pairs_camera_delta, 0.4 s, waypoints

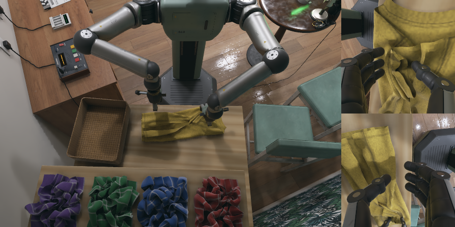R -78 -53 1277, 2 38 92, 2 -92 38, 25, tips 0 -22 144, 23 20 146, 0 20 146, -23 20 146. L 201 7 1322, -1 8 100, 15 99 -7, 49, tips 0 34 145, 23 -33 146, 0 -33 146, -23 -33 147. Base. Camera 2008, -3 -38 -93

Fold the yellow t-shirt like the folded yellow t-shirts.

R: rotation rx=+0.0 ry=-0.1 rz=+0.0 grip=+1 thumb thumb_x=+0 thumb_y=+0 thumb_z=+0 index index_x=+0 index_y=+0 index_z=+0 middle middle_x=+0 middle_y=+0 middle_z=+0 ring ring_x=+0 ring_y=+0 ring_z=+0 | L: position x=+0 y=+0 z=+3 grip=-9 thumb thumb_x=+0 thumb_y=-5 thumb_z=+0 index index_x=+0 index_y=+5 index_z=+0 middle middle_x=+0 middle_y=+5 middle_z=+0 ring ring_x=+0 ring_y=+5 ring_z=+0 | base forward=+0 left=+0 turn_left=+0.0
